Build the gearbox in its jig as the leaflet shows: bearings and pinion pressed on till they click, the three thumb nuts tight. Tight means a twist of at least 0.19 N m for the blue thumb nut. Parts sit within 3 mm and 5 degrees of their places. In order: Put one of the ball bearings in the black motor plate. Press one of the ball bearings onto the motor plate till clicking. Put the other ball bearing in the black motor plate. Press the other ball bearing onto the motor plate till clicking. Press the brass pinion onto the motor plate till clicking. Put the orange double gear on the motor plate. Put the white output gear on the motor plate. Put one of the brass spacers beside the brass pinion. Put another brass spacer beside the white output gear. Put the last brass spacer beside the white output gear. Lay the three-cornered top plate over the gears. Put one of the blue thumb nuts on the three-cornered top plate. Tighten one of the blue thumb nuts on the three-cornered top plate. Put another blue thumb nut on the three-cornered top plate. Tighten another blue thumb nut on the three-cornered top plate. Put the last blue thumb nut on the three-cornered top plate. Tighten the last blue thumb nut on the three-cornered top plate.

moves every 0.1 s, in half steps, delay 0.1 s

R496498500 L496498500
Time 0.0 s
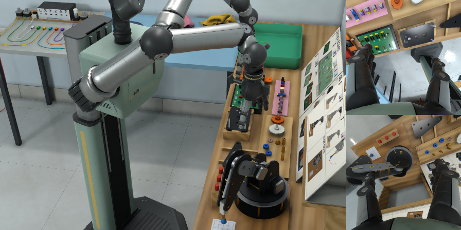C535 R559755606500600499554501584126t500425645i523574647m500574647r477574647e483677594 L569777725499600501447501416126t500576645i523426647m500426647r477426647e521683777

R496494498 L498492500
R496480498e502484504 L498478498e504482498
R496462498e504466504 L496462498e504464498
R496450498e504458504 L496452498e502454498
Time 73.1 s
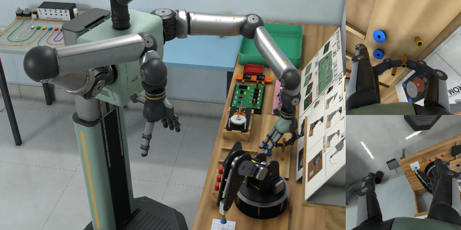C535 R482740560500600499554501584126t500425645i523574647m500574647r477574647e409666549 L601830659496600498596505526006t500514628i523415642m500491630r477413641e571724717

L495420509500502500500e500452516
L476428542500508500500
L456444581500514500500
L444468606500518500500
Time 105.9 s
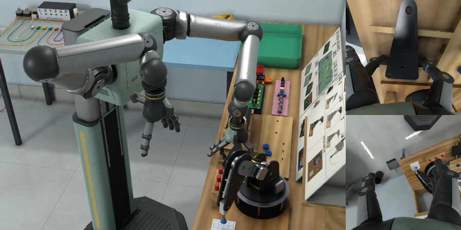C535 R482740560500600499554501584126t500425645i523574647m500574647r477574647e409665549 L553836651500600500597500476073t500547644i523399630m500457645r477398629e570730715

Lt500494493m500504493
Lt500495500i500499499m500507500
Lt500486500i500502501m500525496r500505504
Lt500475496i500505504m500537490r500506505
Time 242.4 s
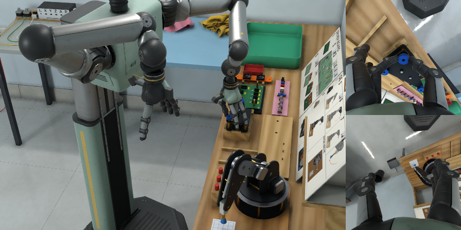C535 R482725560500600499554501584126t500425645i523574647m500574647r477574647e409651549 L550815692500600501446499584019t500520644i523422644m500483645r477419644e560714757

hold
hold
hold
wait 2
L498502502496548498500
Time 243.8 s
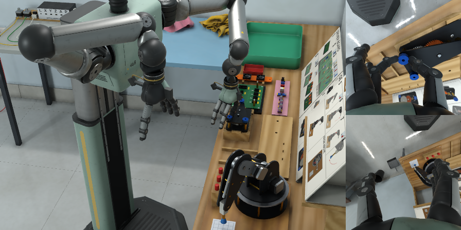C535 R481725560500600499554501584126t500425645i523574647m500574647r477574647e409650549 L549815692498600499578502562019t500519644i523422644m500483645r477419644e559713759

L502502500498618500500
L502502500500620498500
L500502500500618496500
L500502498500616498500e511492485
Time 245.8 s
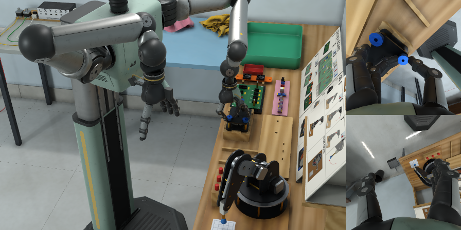C535 R482725560500600499554501584126t500425645i523574647m500574647r477574647e409651549 L550815692502600501408503462019t500518644i523422644m500482645r477419644e562708754

Lt500501500i500501500m500501500
L498502500500494500500i500501500m500499500
L500500500500458500500t500501500
L500498502500416502500t500501500e502498498
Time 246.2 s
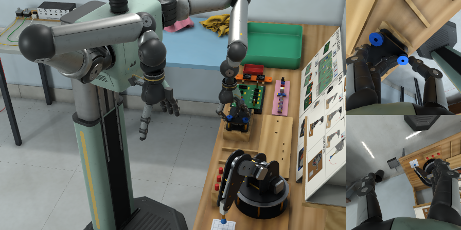C535 R482725560500600499554501584126t500425645i523574647m500574647r477574647e409651549 L550816692502600501409503459022t500520644i523423645m500480646r477419644e562709754

L498498502500396502500t500503500i500496498m500498500r500497499
L498498502500392502500t500504500m500497500
L498498502500392502500r500498499
L500498500500394500500i500491496r500494496
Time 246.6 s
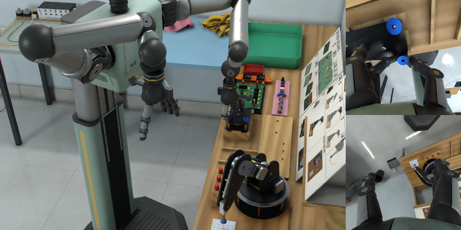C535 R482725560500600499554501584126t500425645i523574647m500574647r477574647e409651549 L550816692500600502458502409026t500522644i523420644m500479646r477416643e562709754

L498500500502392500500t500502500i500485492r500489493e502504500
L498498500502392502500i500484490m500499500r500489493
L498498500500394502500i500488491r500490493e498500502
L498498502500392500500i500492493r500493495
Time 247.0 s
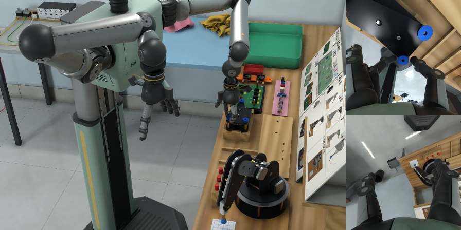C535 R482725560500600499554501584126t500425645i523574647m500574647r477574647e409651549 L550815692498600502547503412031t500525644i523405635m500477646r477406637e562710755

L500498502500392500500i500494495r500495496
L498500502500394502500r500496497
L498500502500392502500m500499500r500496496e496502502
L500498500500394502500r500496496
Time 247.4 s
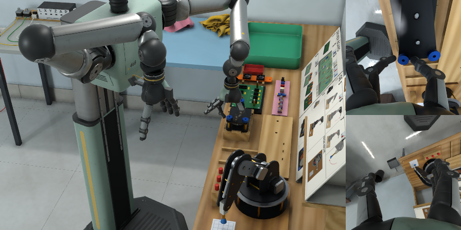C535 R482725560500600499554501584126t500425645i523574647m500574647r477574647e409651549 L550815692498600500597502474032t500525644i523398629m500476646r477401633e560711757

L498498500500394502500
L498498502502392502500
L498498502502392502500
L498500500500392500500e498500504
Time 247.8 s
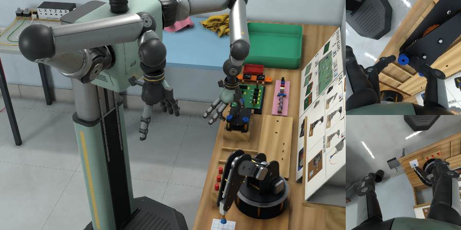C535 R482725560500600499554501584126t500425645i523574647m500574647r477574647e409651549 L550815692498600499584502554033t500525644i523398629m500475646r477402633e559713759

L498500500500394500500
L498498500500394502500
L496498500500394502500
L498498500500392500500
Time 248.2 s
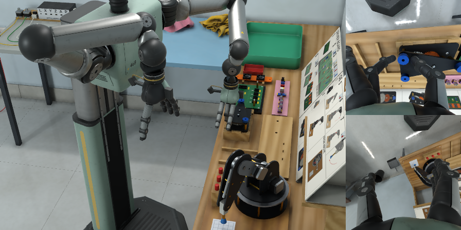C535 R482725560500600499554501584126t500425645i523574647m500574647r477574647e409650549 L550815692499600498529502596033t500525644i523398629m500475646r477402633e559713760

L498500500500392502500e502502496
L498498500500400502500
L498498500500440500500
L498498500500480500500
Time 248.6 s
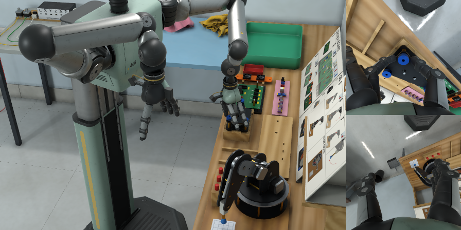C535 R482725560500600499554501584126t500425645i523574647m500574647r477574647e409651549 L550815692501600498452502587033t500525644i523398629m500475646r477402633e559714760

hold
hold
Lt500499500m500501500
Lt500496500m500504500
Lt500492500m500508500
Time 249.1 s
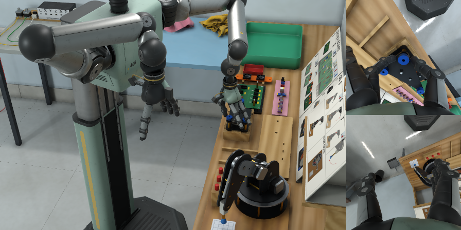C535 R482725560500600499554501584126t500425645i523574647m500574647r477574647e409651549 L550815692501600498444502583032t500525644i523398629m500476646r477402633e559714760

Lt500499500m500501500
Lt500496499i500502502m500507498r500497497
Lt500491497i500506505m500514495r500499500
Lt500485495m500522491r500503502
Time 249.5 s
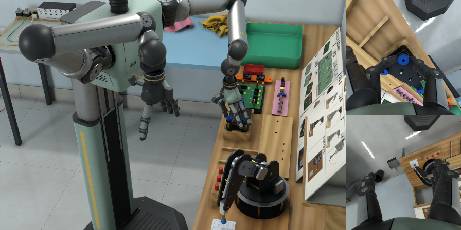C535 R482725560500600499554501584126t500425645i523574647m500574647r477574647e409651549 L550815692501600498444502583023t500522644i523398630m500481646r477402633e559714760

Lt500486495i500506505r500505504
Lt500485494i500506505m500521491r500506505
Li500506505r500507505
Li500507505
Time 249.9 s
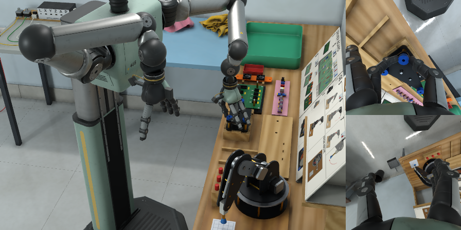C535 R482725560500600499554501584126t500425645i523574647m500574647r477574647e409651549 L550815692501600498444502583020t500520644i523405636m500483645r477407637e559714760

Lt500485495
L498498502500508500500r500504502
L500498502500548498500i500502501r500504502
L500498500500592498500i500502501r500504503e504490498
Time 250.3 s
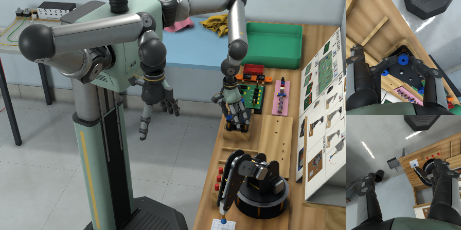C535 R482725560500600499554501584126t500425645i523574647m500574647r477574647e409651549 L550815692501600498451502587019t500519644i523411640m500483645r477413641e558714760

L500498500500612498500i500503502r500505503
L500498500500616498500i500503502r500503502
L498498500500618498500r500499499
L498498500498618498500i500501500r500499499
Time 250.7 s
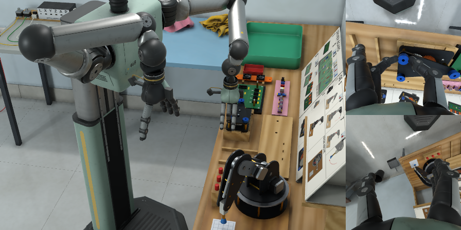C535 R482725560500600499554501584126t500425645i523574647m500574647r477574647e409650549 L550815692499600498532502595019t500519644i523414642m500483645r477417644e559713760

L498498500498616500500e505490491
L498498500500618498500r500502501
L498498500500616498500i500503501r500503501
L498498500500616498500
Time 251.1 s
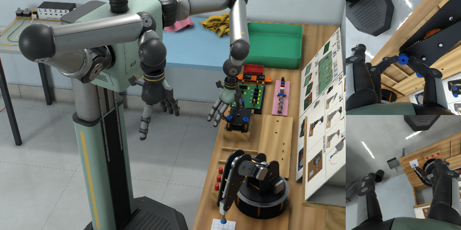C535 R482725560500600499554501584126t500425645i523574647m500574647r477574647e409651549 L550815692498600499594502534019t500519644i523415642m500483645r477417643e560712759

L498498500500616498500i500505502r500502501
L498498500500616498500i500505502r500503501e509492487
L498498500498616498500
L498498500498616498500
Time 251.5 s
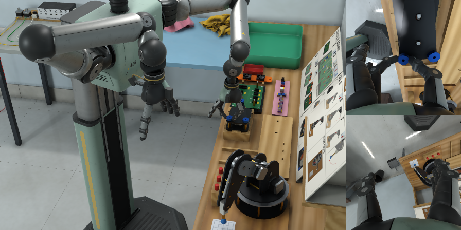C535 R482725560500600499554501584126t500425645i523574647m500574647r477574647e409650549 L550815692498600501586503449019t500519644i523421644m500483645r477421645e561711756

L498498500500616498500e507496485
L498500500500616498500
L498500500500618498500
L498498500500618498500e505492491
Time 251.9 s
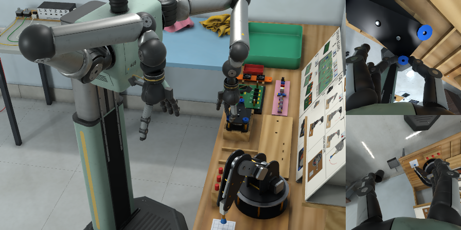C535 R482725560500600499554501584126t500425645i523574647m500574647r477574647e409651549 L550816692499600503515503401019t500519644i523422645m500483645r477422645e562710755

L498498500498616498500
L498500500498616498500
L498498500500616498500e502494498
L498498500500608498500
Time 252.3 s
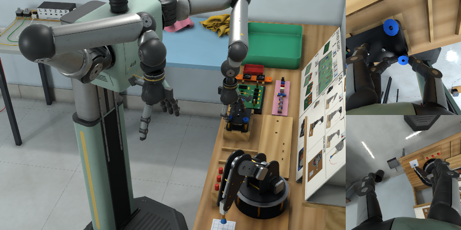C535 R482725560500600499554501584126t500425645i523574647m500574647r477574647e409650549 L550815692502600502425503434019t500519644i523422645m500483645r477422645e562709754

L498500500500568500500
hold
hold
hold
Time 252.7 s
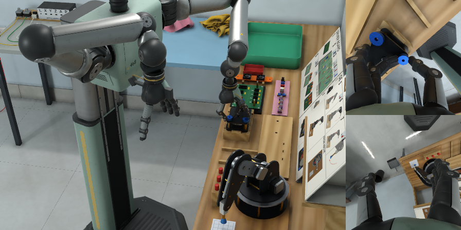C535 R482725560500600499554501584126t500425645i523574647m500574647r477574647e409650549 L550816692502600501409502459019t500519644i523422645m500483645r477422645e562708754

Lt500493497m500511496
L498498500500496500500t500499500m500501500
L498498500500498500500t500501500m500499500
L498500500500496500500
L498500500500458500500t500501500
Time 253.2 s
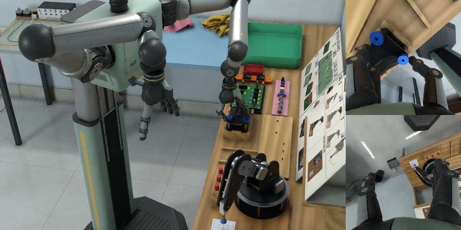C535 R482725560500600499554501584126t500425645i523574647m500574647r477574647e409650549 L550815692502600502409502458023t500520645i523422645m500480646r477422645e562708754

L498498502500416500500t500501500m500500499e502500498
L498498502500396500500t500504500m500497500
L500498500500392502500
L500500500500394502500i500495498r500495498
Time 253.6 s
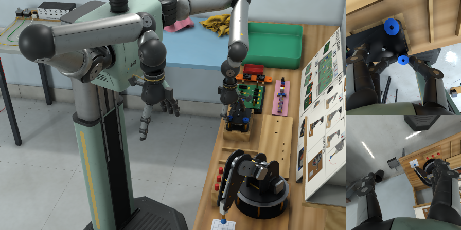C535 R482725560500600499554501584126t500425645i523574647m500574647r477574647e409650549 L550815692501600502451503413026t500523645i523422645m500479645r477422645e562709754

L498500502500392502500t500502500i500486492r500487493e500500498
L498498502500392500500i500483491m500498501r500486492
L498498500502394500500t500501500i500484490r500487492
L498500500502394502500t500501500i500488492r500488491
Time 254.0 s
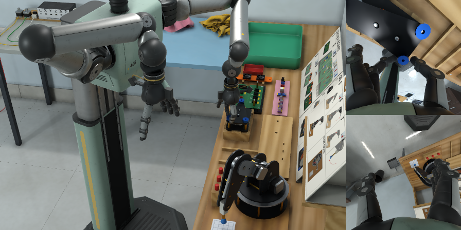C535 R482725560500600499554501584126t500425645i523574647m500574647r477574647e409651549 L550816692499600502531502405031t500525645i523407637m500477646r477410639e562710755

L500498500500394502500r500490493
L498498502500394502500r500492494e495504509
L498498502500394500500i500497497
L500498502500394500500
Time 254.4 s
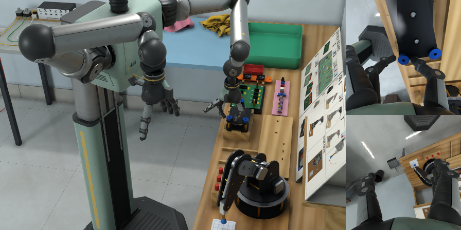C535 R482725560500600499554501584126t500425645i523574647m500574647r477574647e409650549 L550816692497600501590503457032t500526645i523400631m500476647r477398630e561711756

L498500502500394502500i500498498e496500504
L498500500500394502500
L498498500500394502500
L498498502500394502500
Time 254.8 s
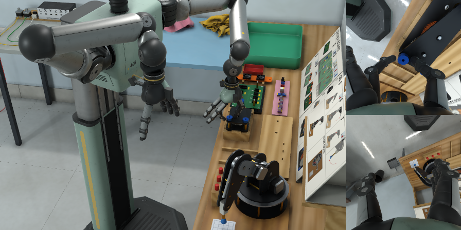C535 R482725560500600499554501584126t500425645i523574647m500574647r477574647e409651549 L550816692498600499593503536032t500526645i523398629m500476647r477397629e560712758

L498498502502394500500
L496498500502392502500e500504500
L498498498500392502500
L498500500500394500500
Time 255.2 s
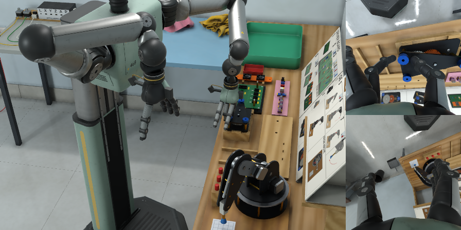C535 R482725560500600499554501584126t500425645i523574647m500574647r477574647e409650549 L550815692499600498538502593032t500526645i523398629m500476647r477397629e559713760

L498500502500394500500e500502500
L498498500500394502500
L498498500500400502500
L498498500500438500500
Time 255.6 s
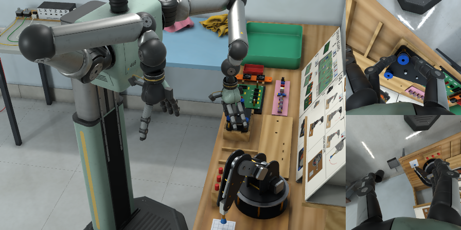C535 R482725560500600499554501584126t500425645i523574647m500574647r477574647e409651549 L550816692501600498459502591032t500526645i523398629m500476647r477397629e559714760

L498498500500478500500
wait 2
Lt500499500m500502500
Lt500495500m500505500
hold
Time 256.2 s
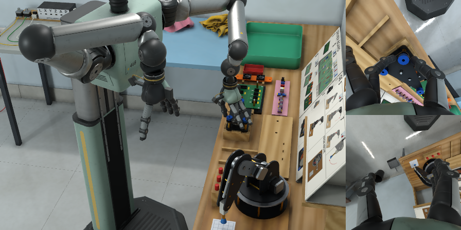C535 R482725560500600499554501584126t500425645i523574647m500574647r477574647e409651549 L550815692501600498443502582032t500526645i523398629m500476647r477397629e558714760

L498498500t500495500m500505500
Lt500495500m500505500
Lt500499500m500501500
Lt500494498i500502502m500510496r500501501
Lt500488495i500506505m500519492r500504504
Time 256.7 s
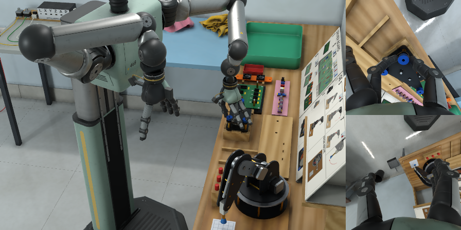C535 R482725560500600499554501584126t500425645i523574647m500574647r477574647e409651549 L550815692501600498443502582023t500521645i523398629m500481647r477398629e558714760

Lt500484493m500524489r500508506
Lt500485494i500506505r500507506
Lt500484494i500506505m500523490r500506505
Lt500485494i500507505r500507505
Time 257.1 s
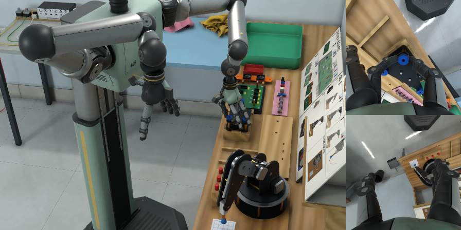C535 R482725560500600499554501584126t500425645i523574647m500574647r477574647e409651549 L550816692501600498443502582020t500520644i523404634m500482646r477404635e559715760

L498498500500506500500i500507505
L500498500500544498500i500507504e504492496
L500496500500586498500i500507504r500505503
L498496500500604498500
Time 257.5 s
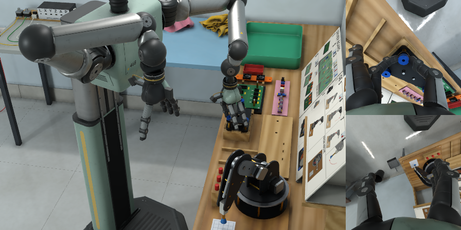C535 R482725560500600499554501584126t500425645i523574647m500574647r477574647e409651549 L550816692501600498464502593020t500520644i523412640m500483646r477411640e559714760

L498498502498608498500i500506503r500505503
L500498502498606498500i500506503r500504502
L500498500500608498500e505494491
L498498500500606498500i500504502r500502501
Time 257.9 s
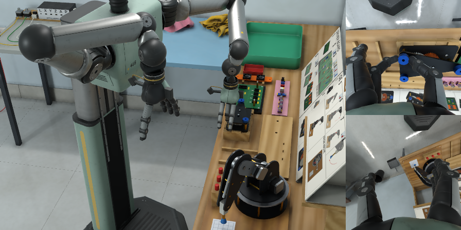C535 R482725560500600499554501584126t500425645i523574647m500574647r477574647e409651549 L550816692499600497543503590020t500520644i523419644m500483646r477416643e558713761

L500498500500606498500r500503501
L500498500500608498500e507494489
L500498500500608498500
L500498500500608498500r500503501
